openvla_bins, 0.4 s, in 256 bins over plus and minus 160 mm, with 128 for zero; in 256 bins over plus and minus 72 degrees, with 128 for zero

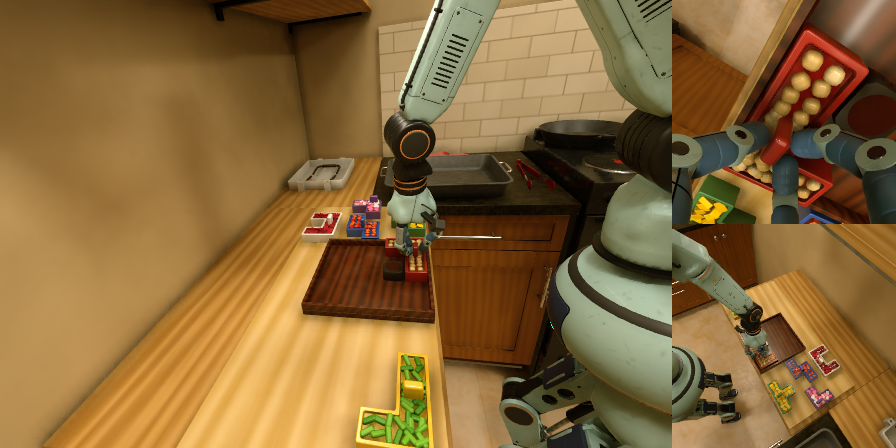R 168 49 677, 17 79 59, -97 4 23, 14, tips 0 -20 146, 10 7 143, -11 7 144. Base. Camera 439, -11 -88 -46

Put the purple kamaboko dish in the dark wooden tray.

123 95 123 126 122 124 39 128 127 128 132 130 129 124 131 129 128 128 128
